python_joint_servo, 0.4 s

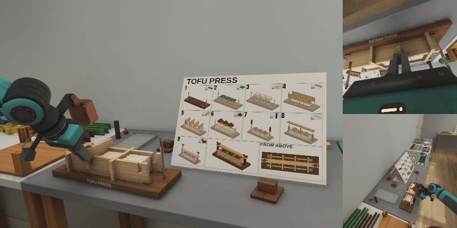R joints 32 -25 128 31 53 -57, 477 -151 934, 58 12 -81, -20 98 0, 9. Base. Camera 126 -773 1185, 75 63 -22, 63 -77 -7
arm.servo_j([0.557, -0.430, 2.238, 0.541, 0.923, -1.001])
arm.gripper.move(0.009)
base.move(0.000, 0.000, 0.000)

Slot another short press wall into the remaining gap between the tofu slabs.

arm.servo_j([0.555, -0.425, 2.256, 0.545, 0.904, -1.013])
arm.gripper.move(0.000)
